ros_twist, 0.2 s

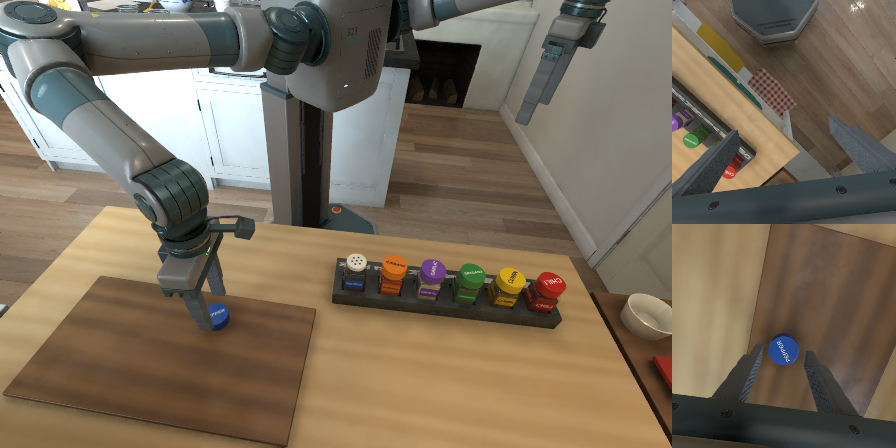R 330 -668 57, 0 0 -100, 61 -79 0, 60. L 586 -17 318, 0 0 -100, 0 100 0, 128. Base. Camera 704 -799 593, -45 58 -68, 75 65 5

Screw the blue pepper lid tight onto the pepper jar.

right_twist: {linear: {x: 0.003, y: 0.005, z: -0.082}, angular: {x: 0.00, y: 0.00, z: 0.00}}
right_gripper: {position: 0.060}
left_twist: {linear: {x: 0.000, y: 0.000, z: 0.000}, angular: {x: 0.00, y: 0.00, z: 0.00}}
left_gripper: {position: 0.128}
cmd_vel: {linear: {x: 0.000, y: 0.000}, angular: {z: 0.00}}
